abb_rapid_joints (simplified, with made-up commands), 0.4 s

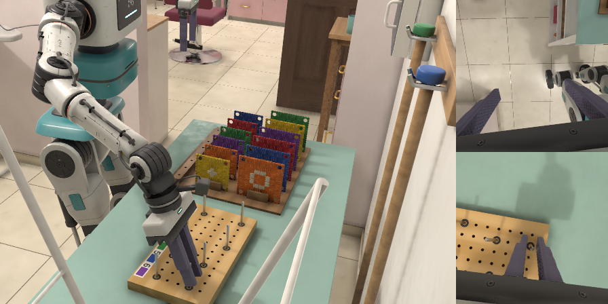R joints 74 70 -91 45 105 -55 -20, 506 -689 61, 34 -6 -94, -17 -99 0, 19. L joints 94 98 -76 143 104 -101 47, 241 350 222, 0 0 -100, 0 -100 0, 128. Torso joints 391. Base. Camera 669 -1453 775, -12 87 -48, 98 17 6
T_ROB_R: MoveAbsJ [73.6,70.5,-90.9,44.9,104.9,-55.4,-20.0], v10, fine, tool0;
T_ROB_R: g_MoveTo 18.6;
T_ROB_L: MoveAbsJ [94.1,98.0,-76.1,143.5,104.2,-101.0,46.8], v10, fine, tool0;
T_ROB_L: g_MoveTo 128.0;
Set_torso [390.7];
Set_base [0.0,0.0,0.0];

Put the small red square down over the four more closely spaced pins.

T_ROB_R: MoveAbsJ [75.3,71.4,-90.7,46.3,103.4,-56.9,-19.0], v30, fine, tool0;
T_ROB_L: MoveAbsJ [94.1,98.1,-76.2,143.5,104.2,-101.0,46.7], v10, fine, tool0;
